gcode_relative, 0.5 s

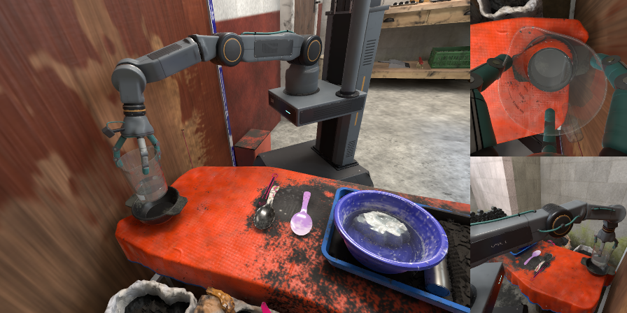R 770 294 672, 19 22 -96, 33 -93 -15, 112, tips 0 -60 148, 56 35 147, -56 35 147. Camera 593 921 1024, -16 -83 -54, -96 26 -12

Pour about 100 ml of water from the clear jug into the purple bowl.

G91 G1 X-1.1 Y0.1 Z1.3 A0.0 B0.0 C0.0 S97.3
M100 (middle) 0.6 2.0 -0.3
